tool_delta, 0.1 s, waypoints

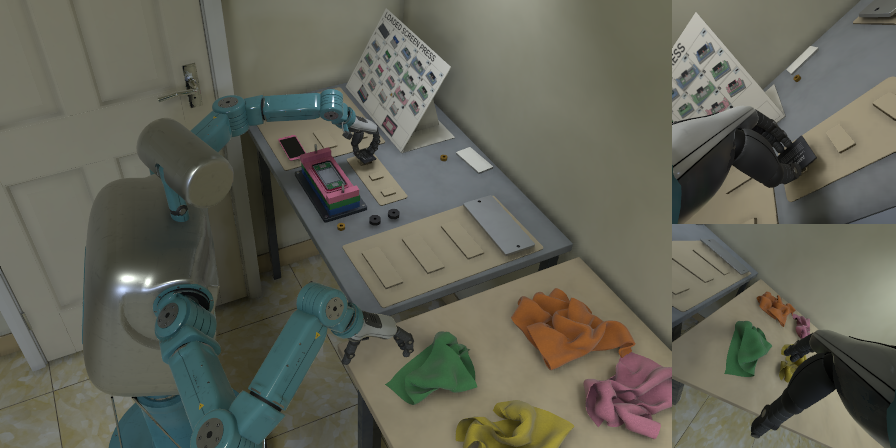R 53 1124 840, 0 100 0, 97 0 23, 96, tips 15 -12 123, 21 106 124, 4 106 125. L 59 1270 1690, 0 100 0, -85 0 -53, 28, tips 15 -26 124, 21 -68 125, 4 -71 125. Base. Camera 1318, -2 68 73, 100 2 0

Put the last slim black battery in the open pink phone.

R500500501 L506528480501500501485t501491498i500505499m500503500 B500500500
